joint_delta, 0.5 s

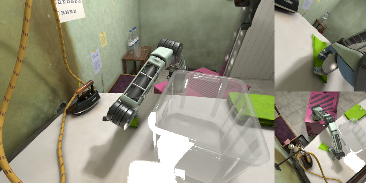R joints -33 48 -9 64 -12 110 154, 864 188 817, -11 -12 -99, -63 -76 16, 33, tips 11 16 105, 17 62 105, 4 62 105, -11 63 102, -23 64 92. Camera 1065 638 1327, -41 -72 -57, -86 52 -3

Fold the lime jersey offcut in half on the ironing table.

R499495497489495519494499t502500500i500500500m500500500r500499500l500500500
